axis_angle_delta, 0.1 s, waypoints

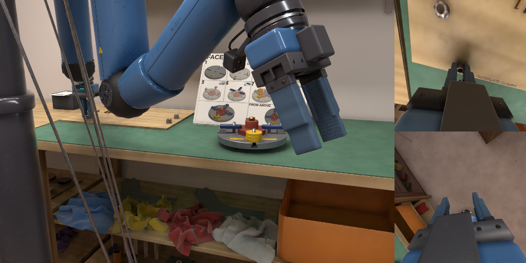R 195 -573 226, 14 -44 -89, -95 -31 0, 57. L 178 606 33, 0 0 -100, 75 -66 0, 18. Base. Camera -117 -852 337, 46 85 -26, 88 -48 -1

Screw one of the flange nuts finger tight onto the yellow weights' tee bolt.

right position: 0.0 -0.1 0.1; rotation: 0.71 0.28 -0.65 0.2
left position: 0.8 -0.4 1.4; rotation: 0.09 -0.41 0.91 0.5; gripper: 0.0
base: 0.0 0.0 0.0
